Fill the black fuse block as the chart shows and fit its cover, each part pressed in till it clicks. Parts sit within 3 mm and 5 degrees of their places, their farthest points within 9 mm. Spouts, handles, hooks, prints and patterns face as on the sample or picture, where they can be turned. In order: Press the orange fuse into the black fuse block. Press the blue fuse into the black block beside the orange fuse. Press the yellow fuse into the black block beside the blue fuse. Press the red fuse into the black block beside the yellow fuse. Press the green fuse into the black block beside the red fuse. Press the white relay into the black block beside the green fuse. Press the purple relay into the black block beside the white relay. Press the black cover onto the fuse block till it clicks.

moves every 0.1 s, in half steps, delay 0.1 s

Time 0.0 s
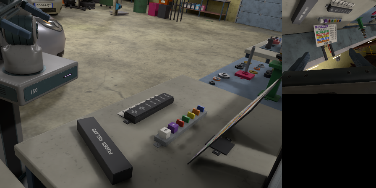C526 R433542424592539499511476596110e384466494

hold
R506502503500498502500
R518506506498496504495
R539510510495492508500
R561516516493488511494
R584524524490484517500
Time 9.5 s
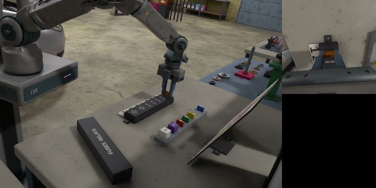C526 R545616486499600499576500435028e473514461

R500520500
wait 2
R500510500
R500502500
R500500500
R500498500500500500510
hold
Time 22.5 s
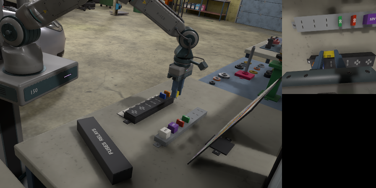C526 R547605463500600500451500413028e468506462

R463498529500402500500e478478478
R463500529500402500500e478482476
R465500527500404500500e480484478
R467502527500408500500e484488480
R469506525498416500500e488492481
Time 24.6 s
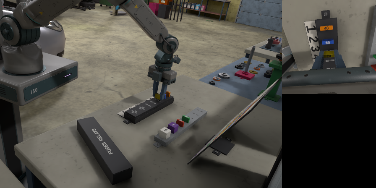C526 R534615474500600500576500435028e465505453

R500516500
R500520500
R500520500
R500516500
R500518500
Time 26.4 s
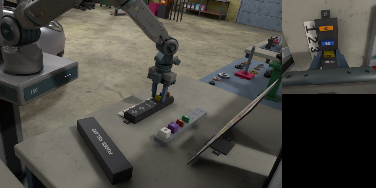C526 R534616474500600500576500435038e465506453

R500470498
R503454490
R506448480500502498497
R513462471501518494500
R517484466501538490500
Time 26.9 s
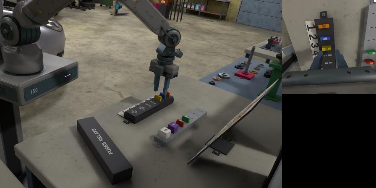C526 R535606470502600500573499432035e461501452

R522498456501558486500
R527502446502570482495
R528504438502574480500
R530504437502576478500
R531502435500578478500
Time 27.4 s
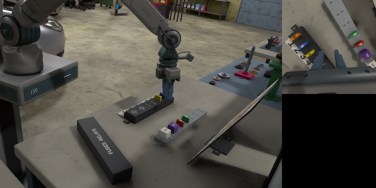C526 R542606456517598496519493402030e459498454

R528502436500578478495
R528502436500578478500
R526502436502576480500
R524504442502568482500
R519508452502556484500
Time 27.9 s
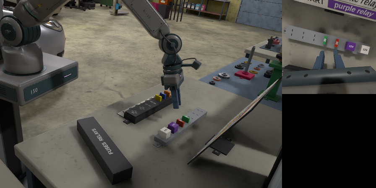C526 R549607439527594481452496413025e463499462

R516514461499538490500
R511522469499522494497
R508536481500510498497e517526490
R503546490
R500546496
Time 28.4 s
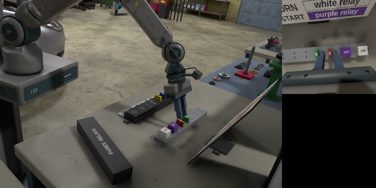C526 R552613433528593476435499424022e467504463

R500536500
R500518500
hold
R500500500
hold
R500500500500500500478
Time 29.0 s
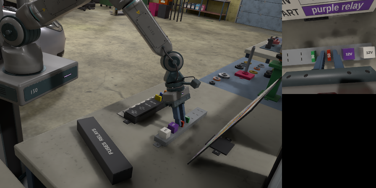C526 R552619432528593476435499424022e470508462

hold
hold
hold
R500496500
R500484500
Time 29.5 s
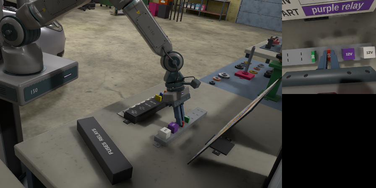C526 R552619432528593476435499424008e470508462

R498466502
R495442506
R490426515
R472442539
R455468564
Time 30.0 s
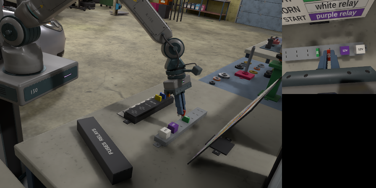C526 R551606434528593476435500424008e465501463

R446488583
R441496591
R437502592500500500500
R439504588
R451512571
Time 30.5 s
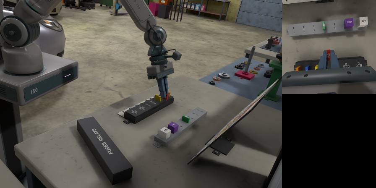C526 R534604459529593476436500424008e455488481

R465524551
R481534528
R491534513
R498522504
hold
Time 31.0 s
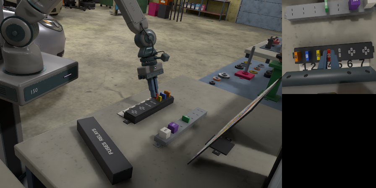C526 R529611466528593476435500424008e455488488

hold
hold
R500504500
R500510500
R500516500
R500518500
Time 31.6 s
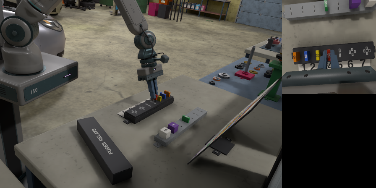C526 R529612466528593476435500424008e457490488

R500516500
R500514500
R500516500
R500516500
R500520500
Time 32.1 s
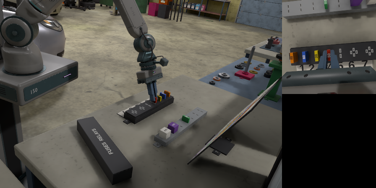C526 R529615466529593475435500424008e458491490

R500522500
R500518500
R500518500
R500520500
R500522500
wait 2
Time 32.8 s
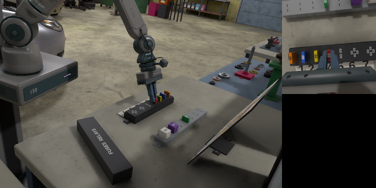C526 R529616466529593476435500424008e459492490

R500512500
R500504500
R500500500
R500498500500500500511
hold
hold
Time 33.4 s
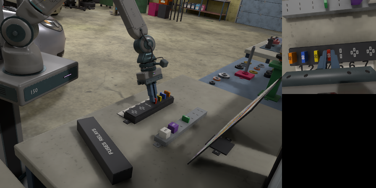C526 R529616466528593475436499424019e458492490

hold
R500498498
R500486500
R500470498
R507452495
R517446486
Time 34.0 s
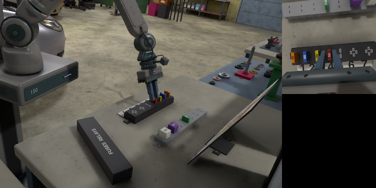C526 R529611466528593475435500424019e455489488

R538464466
R557488447500500500503e523522448
R573504435
R579506431
R579506433
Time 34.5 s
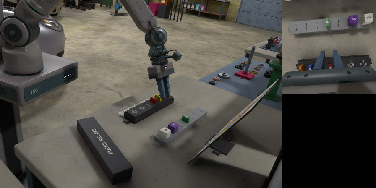C526 R543606454528593475435499424022e461494476

R575510435502500500500
R560518446
R542528462
R522538482
R511546493
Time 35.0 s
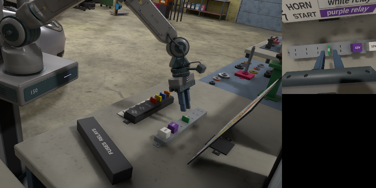C526 R557610441527593476435500424022e469505467

R502542498
R500534500
R500518500
R500508500
hold
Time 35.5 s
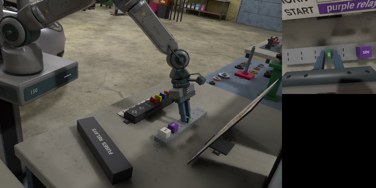C526 R559619440528593476435500424022e473511467

hold
R500498500500500500478
hold
R500500500
hold
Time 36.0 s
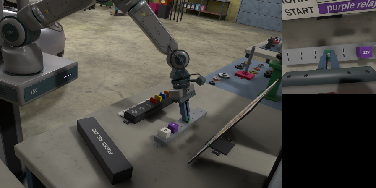C526 R559619440528593476435500424008e473511467

R500498500
R500484500
R498466500
R494442503
R483428508
R458442522
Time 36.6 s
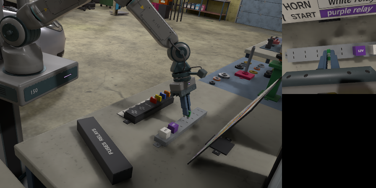C526 R557608441528593476435500424008e468505467

R434468538
R417488548
R409496551
R404500553
R407502551
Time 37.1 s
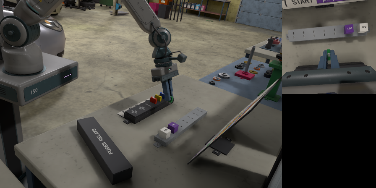C526 R536604453529593476435500424008e456489477

R424514541
R445526529
R470534517
R487532509498500500500
R496522502
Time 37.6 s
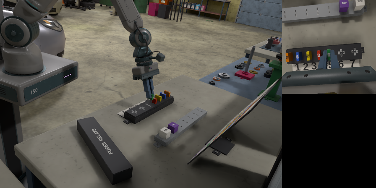C526 R523610460528593476435500424008e453486485

hold
hold
hold
R500504500
R500510500
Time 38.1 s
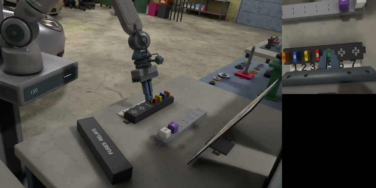C526 R523611460528593475435500424008e453487486

R500516500
R500518500
R500516500
R500514498
R500516498
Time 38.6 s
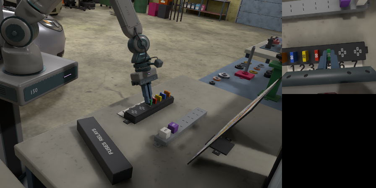C526 R523615460529593475436500424008e456489487

R500516498
R500518498
R500518498502500502500
R500518498
R500520498
